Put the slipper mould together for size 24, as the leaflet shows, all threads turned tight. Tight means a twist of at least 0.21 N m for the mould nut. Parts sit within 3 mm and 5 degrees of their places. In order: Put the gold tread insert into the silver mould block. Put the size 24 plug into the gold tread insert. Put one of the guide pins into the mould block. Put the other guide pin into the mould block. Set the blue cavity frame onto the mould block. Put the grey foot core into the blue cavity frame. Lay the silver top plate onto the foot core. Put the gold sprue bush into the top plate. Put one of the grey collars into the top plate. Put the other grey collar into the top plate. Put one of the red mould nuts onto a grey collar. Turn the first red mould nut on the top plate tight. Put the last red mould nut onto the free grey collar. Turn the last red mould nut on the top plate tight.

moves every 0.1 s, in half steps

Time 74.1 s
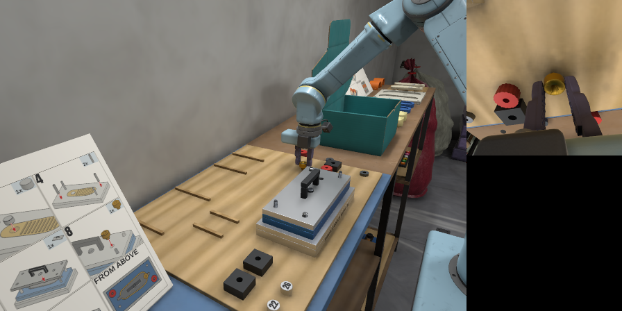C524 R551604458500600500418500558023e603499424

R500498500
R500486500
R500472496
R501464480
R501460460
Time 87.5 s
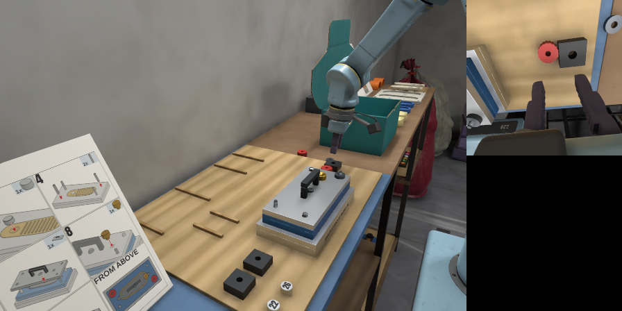C524 R566590449492600504551500586034e606480403

R506524591504602504500
R506524593506602502500
R508528589506598502500
R507530577506590500500
R506528559506570500500
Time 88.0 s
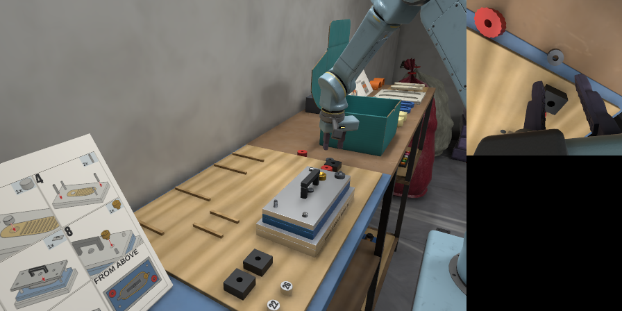C524 R569597472498599514599500512034e593489412

R502526536504544500500
R503516514502522500500
R502506504
hold
hold
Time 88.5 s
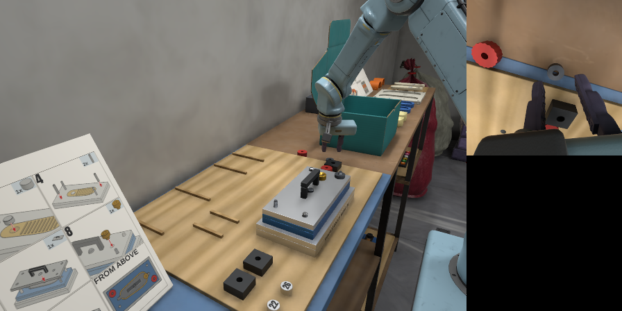C524 R569601477501599516600500491034e588492415

R500516500502512500500
R502532500502522498500
R502540500502516498500
R502536500502506500492
R504520498
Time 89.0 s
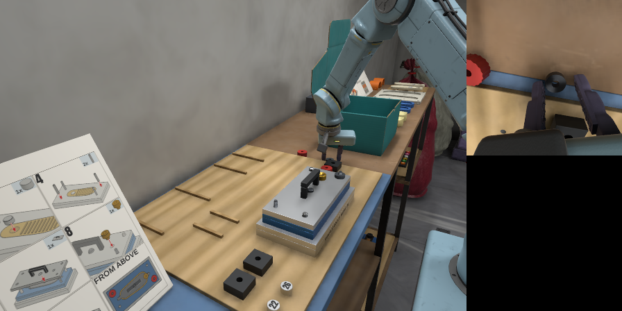C524 R570609477504598517598500480030e584496417

R504506498500500500482
hold
hold
hold
hold
R500490500500498500490
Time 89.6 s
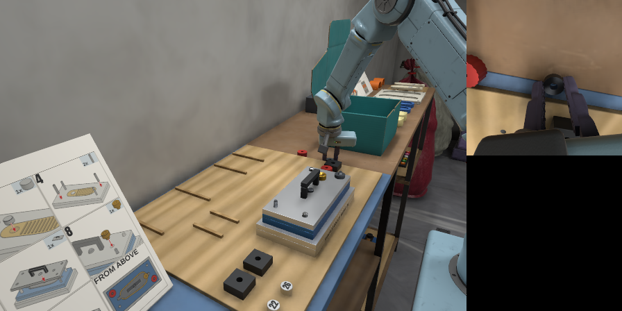C524 R570609477504598517598500480022e584496418

R500478498500496500500
R497460492500482500500
R489444483500466500500
R479438461500448500500
R466440436500434500500
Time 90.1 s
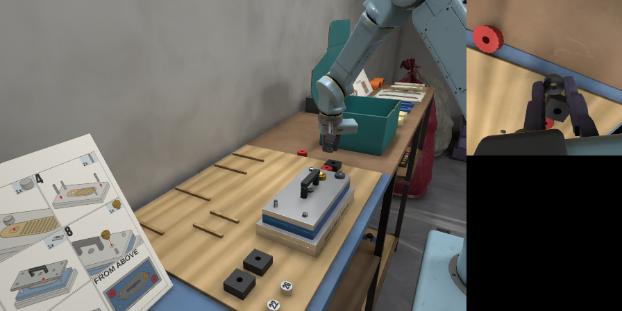C524 R568598473499598517600500505021e590488411

R457452419500426500500
R452464413500426500500e533464458
R450470411498426500500
R452470409498426500500
R452470407500426500500
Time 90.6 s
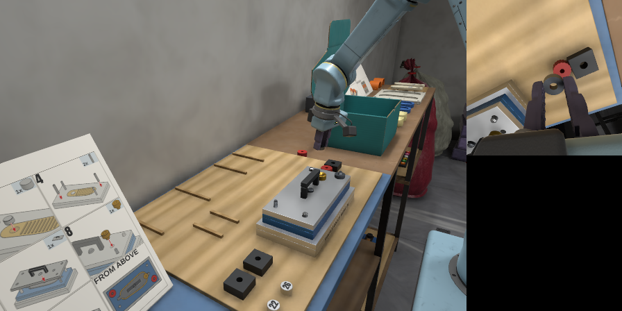C524 R555587450489599513574500568021e597478399

R452470407500426500500
R452470407498426500500
R452470407498426500500
R452472409500426502500
R452474407500426502500
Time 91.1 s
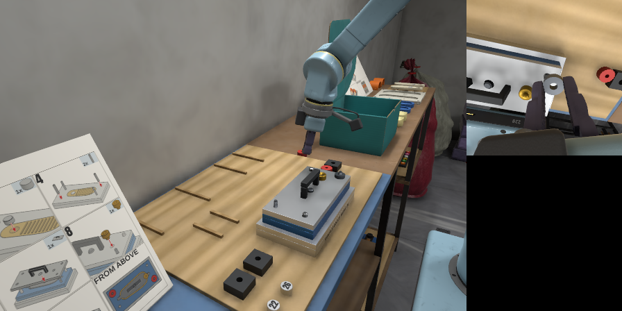C524 R541579424483599503512499599021e600473390

R454478407498426500500
R452484407498426500500e494502504
R452492407498426500500e487506513
R452500407500426500500e477512519
R456516413500430500500e464518526
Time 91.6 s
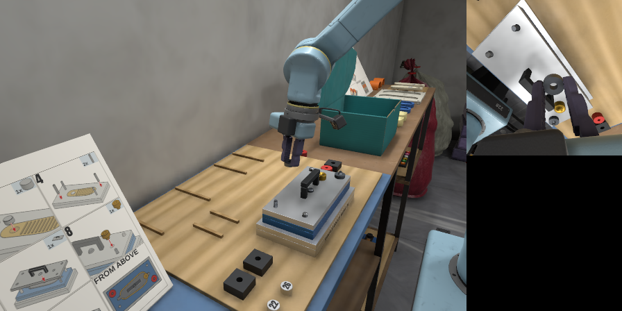C524 R528575399486599491445500584021e597473390

R463530425498438500500
R473532446498456500500
R482524463500472500500
R491512481500486502500
hold
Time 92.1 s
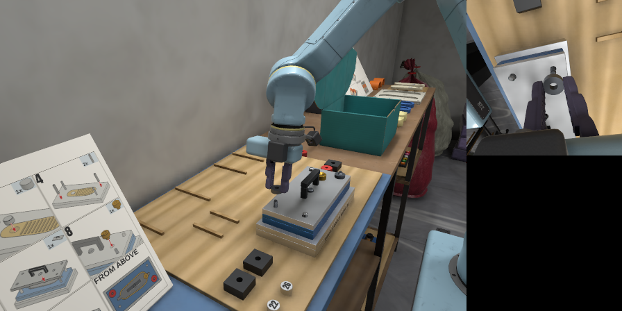C524 R521582385490599486418500558021e588478396

hold
hold
R500500500
R500504500
R500508500
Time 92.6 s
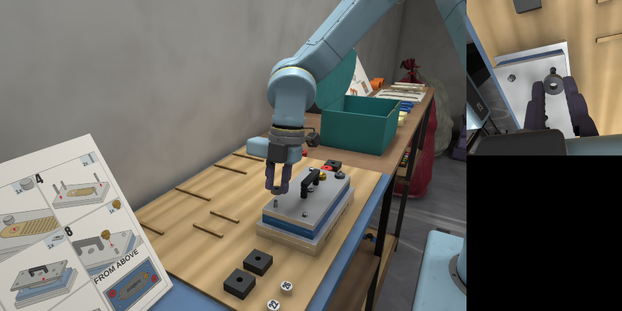C524 R521582386490598486418500558021e588478396

R498510500
R498510500
R498510500
R500510500
R500510500
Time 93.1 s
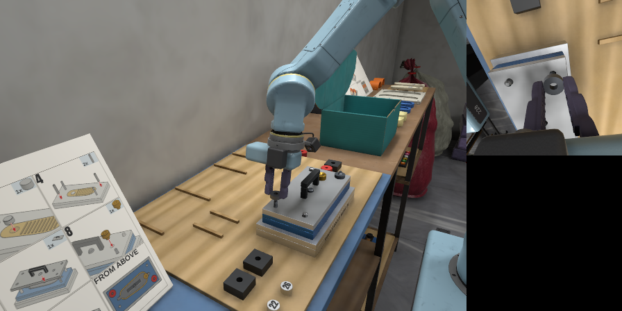C524 R520585385490598486418500558021e586480397

R498510500
R498508500
R500506500
R500504500
R500504500
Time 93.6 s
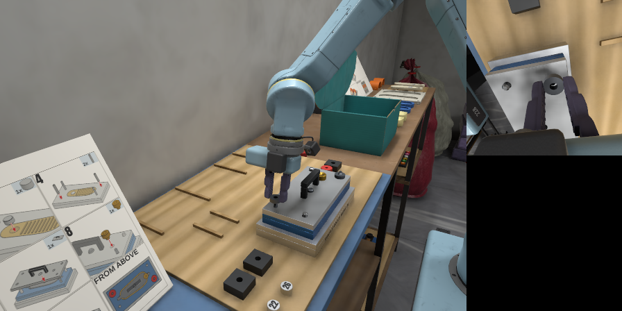C524 R520587385490598486418500558021e585480398

R500506500
R500510500
R500512500
R500510500
R500510500
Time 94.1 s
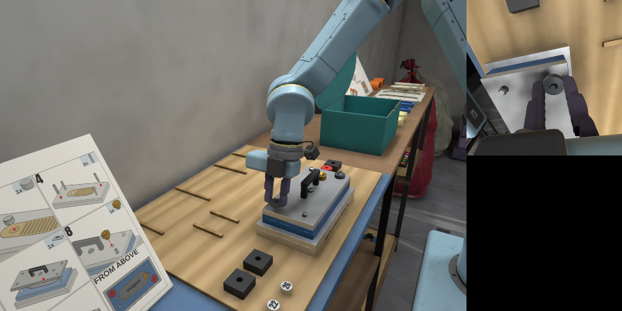C524 R520589385490598486418500558021e583481399

R500510500
R500506500
R500502500
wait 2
R500502500500500500513
hold
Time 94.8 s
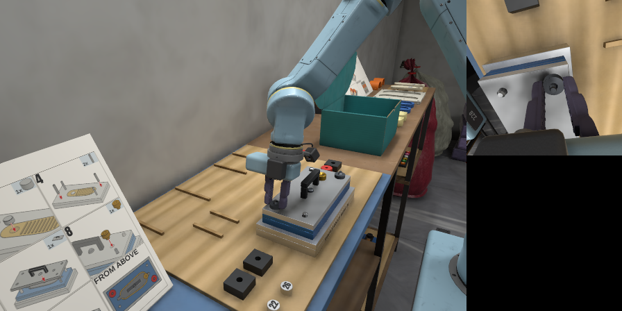C524 R520591385490598486418500558024e582482399

hold
hold
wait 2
R500498498
R504496498
R504492498
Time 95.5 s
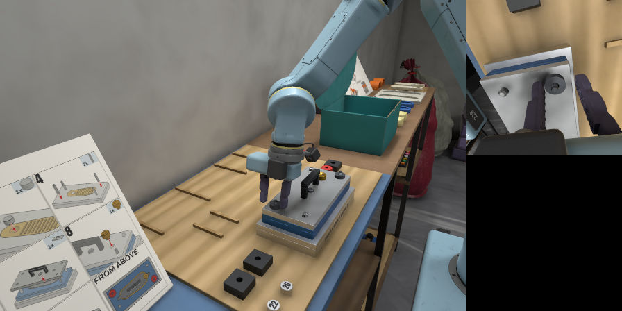C524 R521590385490598486418500558034e583482399

R502490498
R502478502500500498500
R506456506502502498500
R517442523504506498500
R533444550504508496500
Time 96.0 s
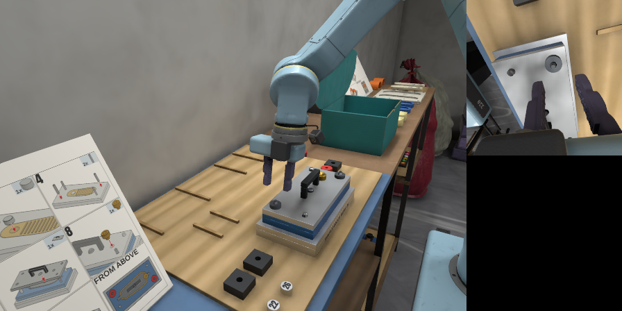C524 R523582387490599488419499559034e589477395

R547460573502508496508
R557482582504510496500
R559498586504510496500
R558506588504508496500e541504517
R559514586504508496500e535510524
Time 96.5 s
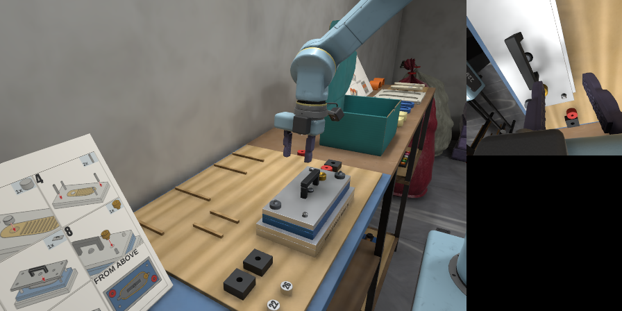C524 R539577411493599493425500566042e603475394

R559524584504510494500e526512528
R557534582504510494500e520518533
R555542582504510496500
R555544580506508496500
R553544580506508494500
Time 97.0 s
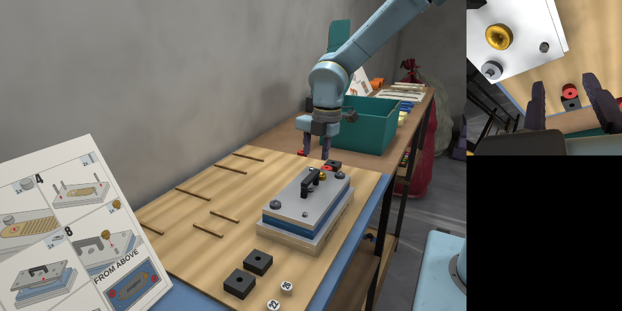C524 R555587433497600497431500573042e609480404

R549542575504508494500
R548540571504508496500
R540534559504508498500
R531524544504506498500
R518514527
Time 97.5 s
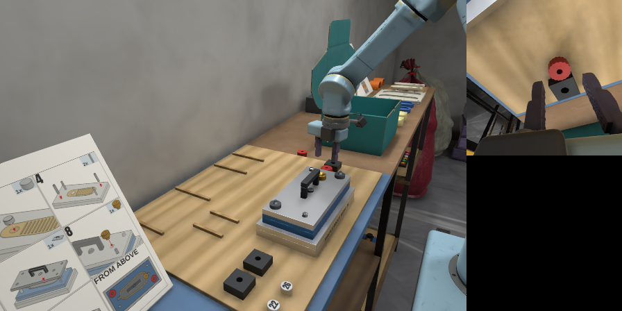C524 R566596449500600500436500577042e612487413

R507506510
hold
hold
hold
R500518500
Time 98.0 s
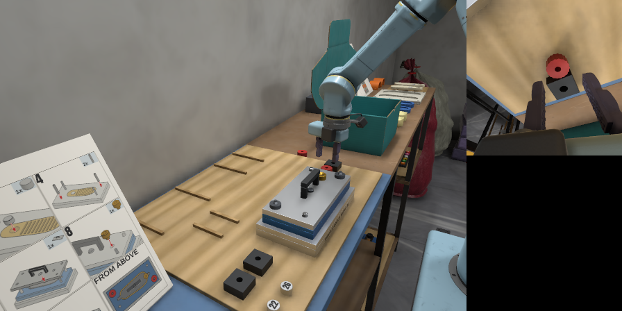C524 R567597449500600500436500577042e612488413

R500536502
R498542502
R498536500500500500491
R498522502
R496506504500500500483
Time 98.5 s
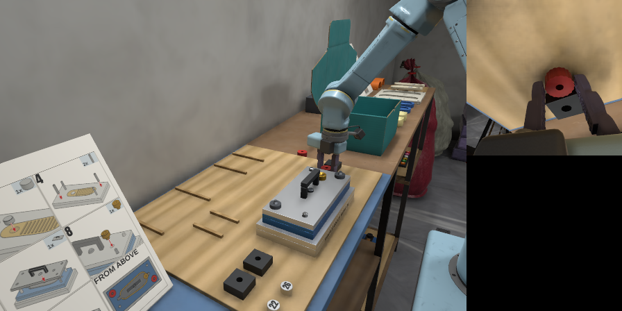C524 R566606450500600500436500577032e610492418

hold
hold
hold
hold
R500490500500500500490
R500478500500498500500
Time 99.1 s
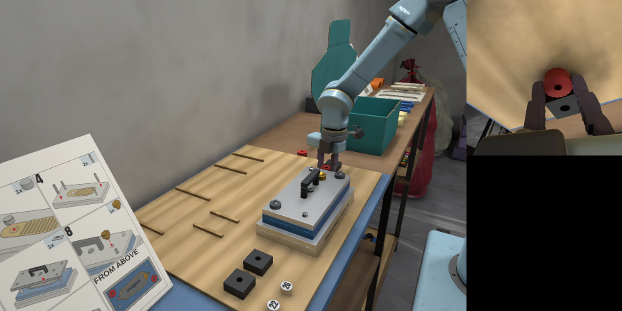C524 R566605450500600500436500577031e610492418

R500462498500488500500e519486485
R500448494500474500500
R499436480500448500500
R496432462500422500500
R497436446500410500500
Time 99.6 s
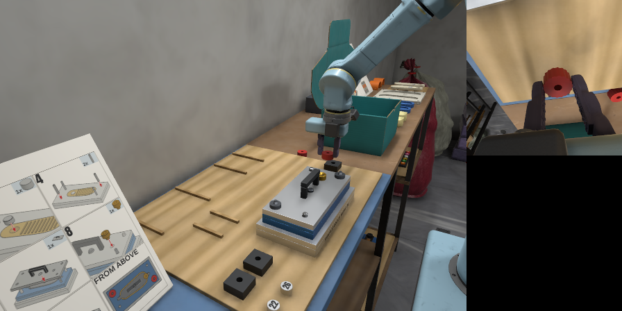C524 R566592447500600501417500555030e616485410

R496442436498408500500
R495452428498406498500
R493462423498408498500e527476460
R495476424498414500500e524484469
R497490430498424500500e519490479
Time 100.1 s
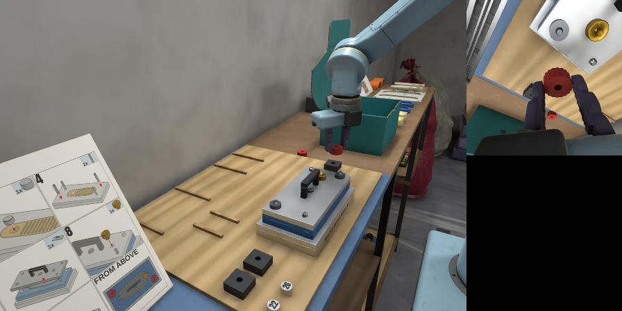C524 R564579428500600501404500472030e622478398

R495504448500444500500
R496514468500464500500
R499512486498482500500
hold
hold
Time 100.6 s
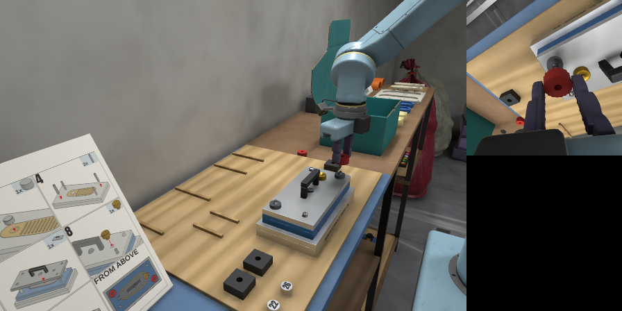C524 R563580418500600500421500438030e623478398

hold
R498508498
R498514498
R498518498
R500520498
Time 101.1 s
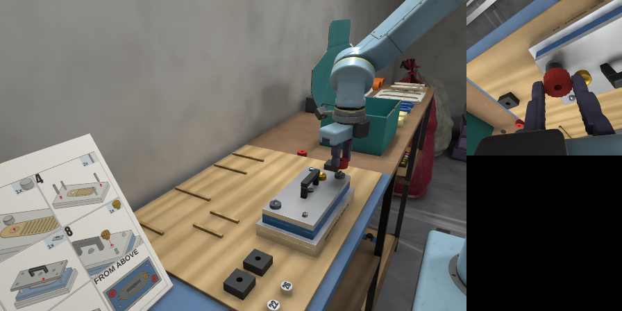C524 R563582418500600500421500439030e622478399

R500518500
R500514502
R500510500
R500506500
R500504500
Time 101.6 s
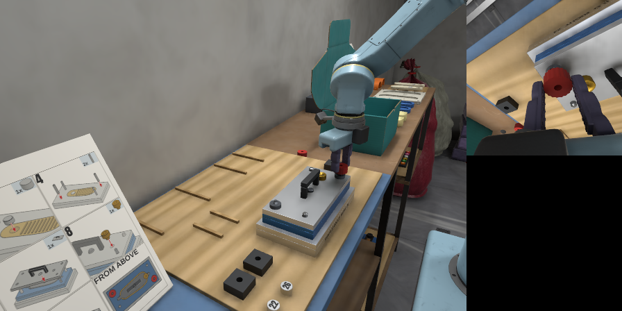C524 R563586418500600500421500438030e621480402

R502506500500508500500
R502508494500546500500
R505506490500586500500
R505506486502606500500
R503506484500612498500
